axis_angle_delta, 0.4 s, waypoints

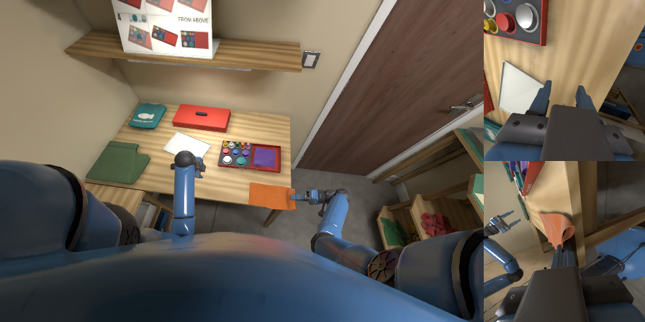R 396 -225 27, 0 88 -47, 0 -47 -88, 3. L 447 276 103, 26 0 -97, -97 0 -26, 49. Base. Camera 97 9 866, 50 7 -86, 14 -99 0

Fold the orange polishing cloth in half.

right position: 0.0 -0.5 0.3; rotation: -1.00 0.03 0.00 1.5; gripper: 0.0
base: 0.0 0.0 0.0
